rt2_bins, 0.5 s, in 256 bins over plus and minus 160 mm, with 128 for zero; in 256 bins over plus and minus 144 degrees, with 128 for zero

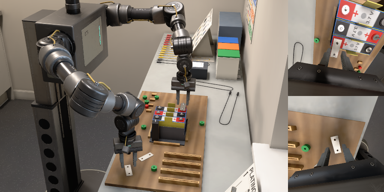R 400 -327 53, 0 0 -100, -90 -45 0, 39. L 543 73 146, 0 1 -100, -99 -10 0, 33. Base. Camera 798 -1446 1009, -25 84 -48, 96 28 -1

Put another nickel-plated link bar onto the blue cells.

0 128 128 113 128 128 128 164 87 212 167 128 128 128 178 128 128 128
